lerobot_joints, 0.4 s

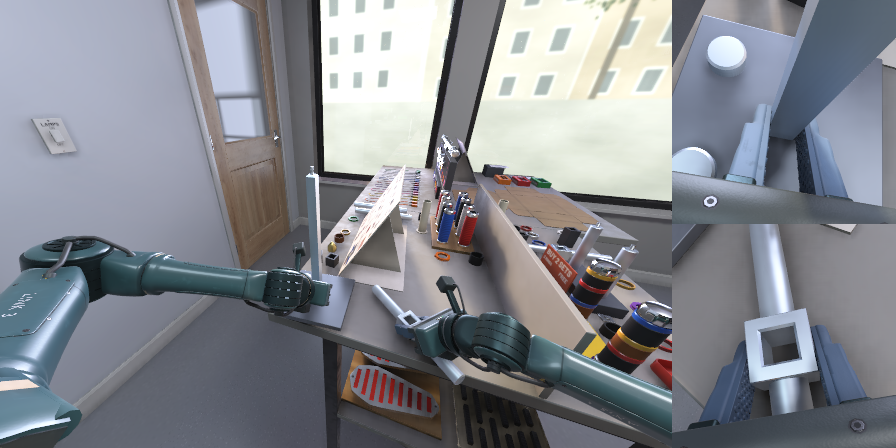R joints 66 38 -83 111 -137 48 37, 502 -12 16, 51 54 -67, 71 -70 -2, 40. L joints 83 56 -101 123 -150 69 86, 517 222 34, 73 5 -69, 6 -100 0, 20. Torso joints 273. Base. Head 19 27. Camera 117 30 451, 84 29 -45, 33 -95 0
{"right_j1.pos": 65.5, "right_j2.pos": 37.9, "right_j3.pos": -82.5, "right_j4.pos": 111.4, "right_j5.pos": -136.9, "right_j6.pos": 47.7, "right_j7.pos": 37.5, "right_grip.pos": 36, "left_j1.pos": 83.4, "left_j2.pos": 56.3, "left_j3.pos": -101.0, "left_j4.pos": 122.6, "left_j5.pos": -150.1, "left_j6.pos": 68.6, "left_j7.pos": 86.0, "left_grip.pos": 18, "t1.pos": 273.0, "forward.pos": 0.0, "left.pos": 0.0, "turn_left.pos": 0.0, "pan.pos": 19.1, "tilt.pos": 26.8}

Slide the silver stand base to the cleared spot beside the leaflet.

{"right_j1.pos": 65.4, "right_j2.pos": 37.9, "right_j3.pos": -82.6, "right_j4.pos": 111.3, "right_j5.pos": -137.0, "right_j6.pos": 47.6, "right_j7.pos": 37.5, "right_grip.pos": 53, "left_j1.pos": 82.6, "left_j2.pos": 56.3, "left_j3.pos": -100.9, "left_j4.pos": 122.8, "left_j5.pos": -152.5, "left_j6.pos": 69.0, "left_j7.pos": 87.4, "left_grip.pos": 29, "t1.pos": 273.4, "forward.pos": 0.0, "left.pos": 0.1, "turn_left.pos": 0.0, "pan.pos": 19.1, "tilt.pos": 26.8}
